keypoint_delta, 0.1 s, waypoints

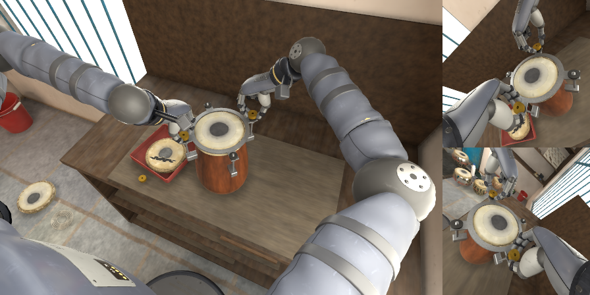R 69 494 488, 0 100 -1, -90 1 43, 20, tips 15 29 124, 24 63 125, 6 64 125, -10 40 63, -21 39 57. L -122 494 416, 0 100 0, -43 0 -90, 20, tips 16 -28 124, 24 -63 125, 6 -62 125, -10 -40 62, -21 -39 56. Base. Camera 789, -3 80 60, 100 4 0

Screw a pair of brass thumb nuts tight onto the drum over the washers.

R501499499474500495524500508t502515496i499493498m500492496r500500496l500500497 L499501500495499525507499474t501486496i499509497m501507497r500500496l501500498 B501500500
